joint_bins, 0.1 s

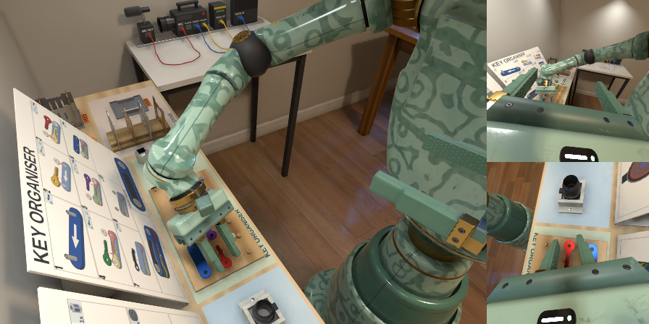R joints 63 37 -79 70 133 -78 113, 483 -148 33, -20 61 -77, 95 31 0, 33. L joints 23 28 -20 143 -120 65 -42, 341 17 354, 21 -97 -7, -97 -21 -12, 110. Torso joints 366. Base. Camera 613 134 577, -37 -63 -69, -87 50 1

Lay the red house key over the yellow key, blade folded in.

128 127 128 127 128 128 127 77 128 128 128 128 128 128 128 255 128 128 128 128
